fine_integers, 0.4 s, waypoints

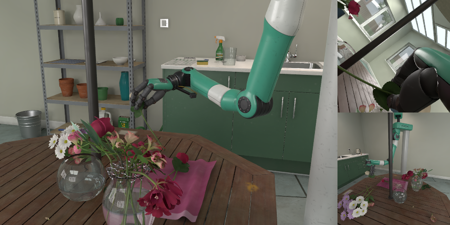R 547 295 954, 20 67 -71, -28 74 62, 0, tips 22 47 152, 30 65 155, 5 70 153. Camera -661 839 1299, 84 -47 -27, -49 -87 0
54737,29481,95404,-2780,26529,10116,0,2163,4740,15241,2971,6507,15454,541,6970,15334

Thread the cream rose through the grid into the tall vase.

48109,33498,100979,-5919,24445,11868,0,2187,5490,15020,2938,5813,15200,574,6789,15216
